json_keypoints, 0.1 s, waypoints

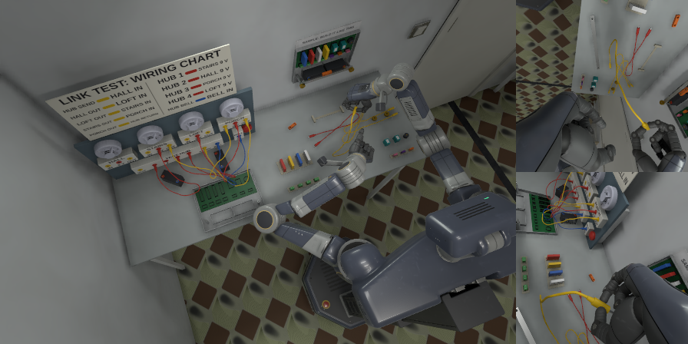R 595 -53 397, -11 -7 -99, 67 73 -13, 0, tips 18 35 106, 19 56 108, 6 45 63, -11 43 56, -22 42 51. L 473 -9 440, 77 -64 0, 17 20 97, 16, tips 15 -25 124, 16 -68 125, 6 -43 75, -10 -40 66, -22 -39 59. Base. Camera 90 488 1474, 34 -10 -93, -34 -94 -3
{"right": {"points": [607.6, -44.3, 516.2, 587.8, -60.4, 398.5, 601.6, -45.5, 395.9], "thumb": [18.0, 35.1, 105.8], "index": [18.9, 55.7, 107.6], "middle": [6.3, 45.5, 62.6], "ring": [-10.5, 42.6, 55.6], "little": [-22.2, 41.8, 50.8]}, "left": {"points": [381.1, 67.7, 439.8, 476.1, -5.8, 456.9, 470.2, -12.8, 422.6], "thumb": [15.2, -25.2, 124.2], "index": [15.6, -68.0, 125.2], "middle": [6.4, -43.4, 74.5], "ring": [-10.1, -40.3, 65.8], "little": [-21.6, -38.9, 59.3]}, "base": [0.0, 0.0, 0.000]}

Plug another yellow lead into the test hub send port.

{"right": {"points": [613.0, -32.0, 511.5, 588.9, -52.3, 395.3, 601.7, -37.2, 391.7], "thumb": [19.1, 46.1, 100.9], "index": [21.6, 42.7, 97.8], "middle": [6.3, 45.5, 62.7], "ring": [-10.8, 42.8, 55.3], "little": [-21.4, 40.8, 51.4]}, "left": {"points": [381.1, 68.1, 440.0, 475.9, -5.6, 457.3, 470.0, -12.6, 422.9], "thumb": [15.1, -25.1, 124.2], "index": [15.4, -68.3, 125.2], "ring": [-10.2, -40.3, 65.4], "little": [-21.4, -38.9, 59.1]}, "base": [0.2, -0.3, -0.001]}
